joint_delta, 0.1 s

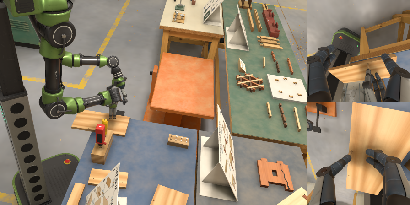R joints -6 -15 97 45 -63 106, 394 -105 835, 4 11 -99, -42 -90 -12, 34, tips 0 -26 145, 12 25 147, -12 25 147. L joints -20 8 77 37 -67 129, 470 -2 852, -18 -6 -98, 41 -91 -2, 112, tips 0 65 146, 12 -64 146, -12 -64 146. Torso joints 764. Base. Camera -243 -1361 2108, 46 62 -64, 84 -53 9

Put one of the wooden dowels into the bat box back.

R498507473506515485501t500499500i500500500m500500500 L500501499500500500501t500500500i500500500m500500500 B500500500
